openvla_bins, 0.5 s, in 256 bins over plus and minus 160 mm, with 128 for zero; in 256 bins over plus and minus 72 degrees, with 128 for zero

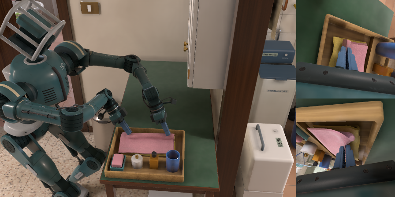R -95 161 1570, 54 82 18, 10 -27 96, 4. L 94 165 1553, 39 89 23, -11 29 -95, 4. Base. Camera 1116, -2 -81 -59

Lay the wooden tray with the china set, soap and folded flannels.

130 127 145 118 128 129 48 129 128 145 119 128 128 45 128 128 128
